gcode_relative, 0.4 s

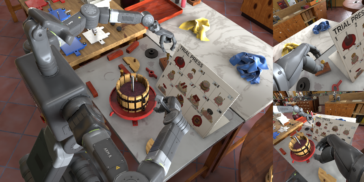R 319 -254 300, -17 65 -74, 97 25 0, 20, tips 15 29 125, 21 64 126, 4 64 125, -12 65 121, -27 67 109. L 678 98 175, -9 -34 -94, -95 31 -2, 31, tips 15 -24 124, 24 -70 125, 7 -70 125, -10 -40 66, -21 -39 59. Base. Camera -122 -719 1185, 36 51 -78, 81 -58 0

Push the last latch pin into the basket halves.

T1 G91 G1 X0.0 Y0.0 Z0.0 A0.0 B0.0 C0.0 S20.1
T2 G91 G1 X-1.2 Y-6.0 Z-28.9 A0.0 B0.0 C0.0 S27.2
T2 M100 (thumb) -0.1 -3.2 0.0
T2 M100 (index) 0.0 2.0 0.0
T2 M100 (middle) -0.2 2.7 0.0
